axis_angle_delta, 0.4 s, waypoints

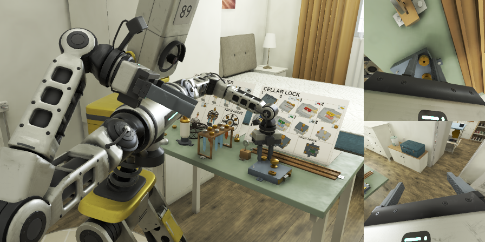R 252 -294 492, 90 13 -42, 24 -95 22, 110. L 350 474 42, 0 0 -100, 90 44 0, 34. Base. Camera 409 -784 652, -31 89 -34, 95 33 0

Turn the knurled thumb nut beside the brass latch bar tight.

left position: 0.0 0.0 0.0; rotation: 0.00 0.00 1.00 23.7; gripper: 1.0
